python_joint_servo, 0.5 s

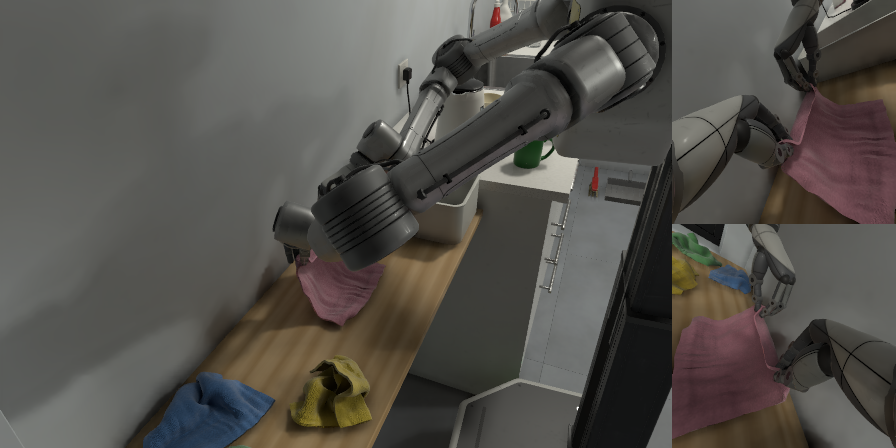R joints 55 35 -92 97 9 -33 67, 594 29 127, 11 13 -99, 66 73 17, 0, tips 17 44 134, 21 59 136, 8 61 137, -11 52 131. L joints 51 59 -90 101 39 -10 28, 607 189 127, 9 -14 -99, -56 81 -17, 0, tips 18 -47 133, 23 -64 136, 6 -63 136, -11 -56 131. Torso joints 926. Camera 139 1014 818, 35 -77 -54, -92 -38 -6
right.servo_j([0.952, 0.618, -1.603, 1.702, 0.157, -0.578, 1.176])
right.gripper.move(0.000)
right.move_thumb(0.017, 0.044, 0.134)
right.move_index(0.021, 0.059, 0.136)
right.move_middle(0.008, 0.061, 0.137)
right.move_ring(-0.011, 0.052, 0.131)
left.servo_j([0.884, 1.037, -1.566, 1.767, 0.684, -0.174, 0.492])
left.gripper.move(0.000)
left.move_thumb(0.018, -0.047, 0.133)
left.move_index(0.023, -0.064, 0.136)
left.move_middle(0.006, -0.063, 0.136)
left.move_ring(-0.011, -0.056, 0.131)
torso.move(0.926)

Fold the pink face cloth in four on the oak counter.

right.servo_j([0.949, 0.606, -1.601, 1.662, 0.160, -0.553, 1.169])
right.move_thumb(0.019, 0.060, 0.128)
right.move_index(0.023, 0.047, 0.132)
right.move_middle(0.006, 0.052, 0.133)
left.servo_j([0.895, 1.018, -1.581, 1.731, 0.698, -0.157, 0.483])
left.move_thumb(0.021, -0.074, 0.118)
left.move_index(0.021, -0.042, 0.127)
left.move_middle(0.006, -0.051, 0.131)
